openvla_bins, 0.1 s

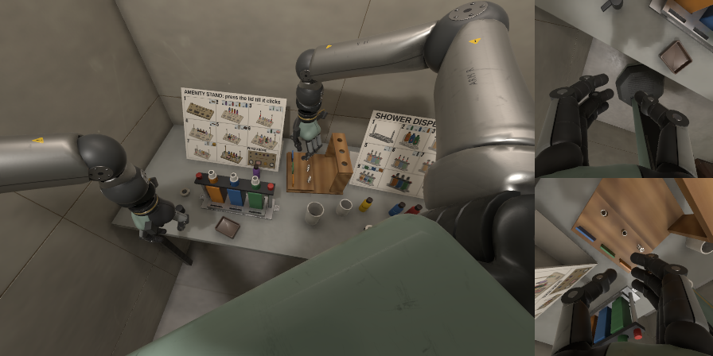R 134 -101 777, 6 61 79, 69 55 -47, 20, tips 0 -19 143, 23 18 146, 0 18 146, -23 18 146. L -272 143 594, -1 57 82, 98 -17 13, 30, tips 0 25 145, 23 -30 147, 0 -22 147, -23 -30 146. Base. Head -26 55. Camera 744, 0 -57 -82

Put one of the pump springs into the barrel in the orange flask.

135 123 144 126 120 116 53 128 128 128 128 128 128 128 128 128 128 128 128 128 128 128 128 128 127 60 128 128 128 128 128 128 128 128 128 128 128 128 128 128 128 128 128
